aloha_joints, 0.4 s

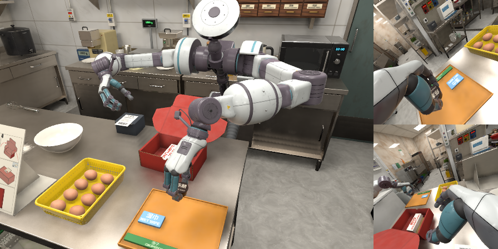R joints 47 82 -3 122 109 -44 45, 633 -287 1025, -4 81 -59, 100 2 -3, 72, tips 22 12 153, 30 105 154, 5 104 155. L joints 130 37 -93 81 70 -61 43, 953 154 931, 1 0 -100, -99 13 -1, 34, tips 22 -30 153, 30 -84 154, 6 -85 155. Torso joints 304. Base. Camera 1443 409 1464, -79 -37 -49, -41 91 -2
[2.270, 0.646, -1.623, 1.415, 1.217, -1.070, 0.743, 0.29, 0.022, -0.030, 0.153, 0.030, -0.084, 0.154, 0.006, -0.085, 0.155, 0.817, 1.436, -0.048, 2.130, 1.903, -0.765, 0.780, 0.61, 0.022, 0.012, 0.153, 0.030, 0.105, 0.154, 0.005, 0.104, 0.155, 0.304, 0.000, 0.000, 0.000]

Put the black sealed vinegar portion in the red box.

[2.303, 0.737, -1.618, 1.714, 1.181, -1.145, 0.894, 0.16, 0.022, -0.044, 0.150, 0.030, -0.076, 0.152, 0.006, -0.079, 0.153, 0.823, 1.434, -0.054, 2.129, 1.899, -0.768, 0.782, 0.61, 0.022, 0.012, 0.153, 0.030, 0.105, 0.154, 0.006, 0.105, 0.155, 0.305, 0.000, 0.000, 0.000]
